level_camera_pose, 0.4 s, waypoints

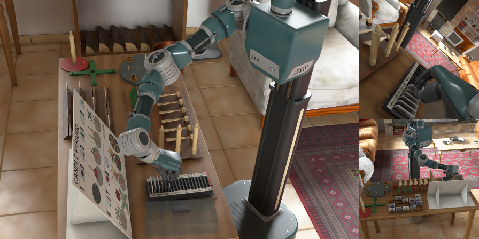R 18 1084 1043, 4 100 2, 96 -5 29, 1, tips 15 38 124, 23 55 125, 6 53 126, -10 43 56, -22 42 51. Base. Camera 1155, 3 63 78, 100 -5 0
R504771511504600502596495529001t500500500i500500500m500500500r500500500l500500500 B500500500

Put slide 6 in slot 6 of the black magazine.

R504769511504600503596495529017t500489500i500510500m500512500r500498504l500498503
